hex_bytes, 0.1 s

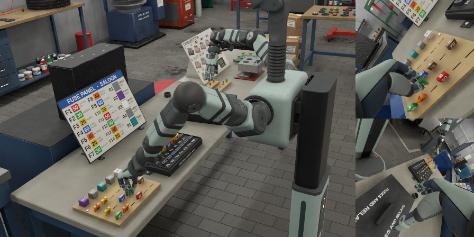R 145 723 1947, 0 100 0, -39 0 -92, 81, tips 13 -10 103, 18 89 104, 3 90 105, -11 90 102. L -228 853 1162, 0 100 0, 87 0 -50, 2, tips 12 -32 105, 20 -46 106, 5 -47 105, -9 -34 52. Base. Camera 920, -3 44 90, 100 6 0

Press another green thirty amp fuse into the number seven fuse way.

8017F98038008008000008008008008008008008008008008008008008FA7D3796800800800FFF800800800800800800800800800800800800800800800
